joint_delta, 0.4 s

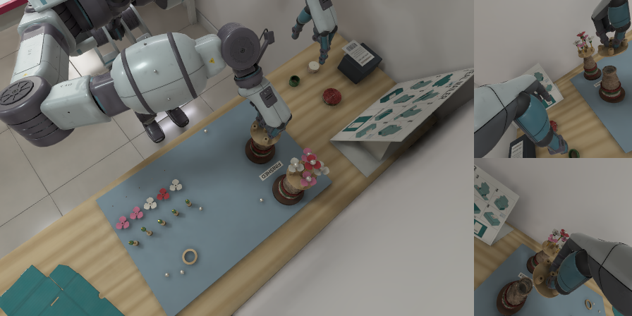R joints 147 21 -88 92 74 -85 69, 808 83 281, 1 -1 -100, 100 4 1, 2, tips 21 41 153, 24 72 155, 9 55 81. L joints 151 72 -86 115 84 -85 43, 678 361 294, 0 0 -100, -100 0 0, 68, tips 22 2 154, 21 -118 155, 9 -54 92. Torso joints 279. Base. Camera 1005 -210 949, -25 24 -94, 62 79 4

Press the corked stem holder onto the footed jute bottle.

R504489501500503488512498t501506499i501495499m500500501 L500501500500500500500499t500500500i500500500m500500500 B500500500
